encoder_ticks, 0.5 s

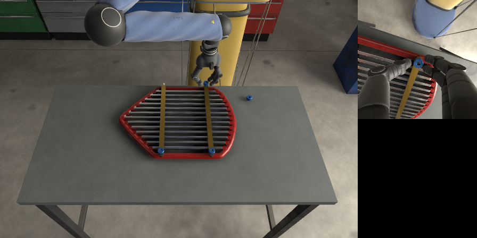R joints 77 24 -123 137 -71 -36 95, 347 -98 922, 0 0 -100, -26 97 0, 29, tips 0 -27 176, 15 25 178, -15 25 178. Torso joints 932. Base. Camera 1266 -232 1881, -59 1 -81, -1 100 1
2922,2326,650,3604,1238,1637,3128,29,0,-27,176,15,25,178,-15,25,178,932,0,0,2048

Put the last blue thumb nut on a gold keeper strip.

2948,2288,671,3615,1216,1677,3015,30,0,-26,176,15,26,178,-15,25,178,932,0,0,2048
